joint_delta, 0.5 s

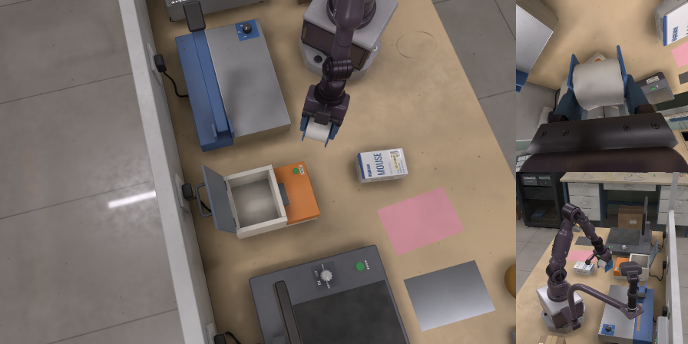R joints 3 18 19 133 -31 12 30, 341 86 975, 33 8 -94, -22 97 0, 64. Camera 747 158 1879, -25 -15 -96, -50 86 -1

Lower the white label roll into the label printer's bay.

R433535423354533622646490
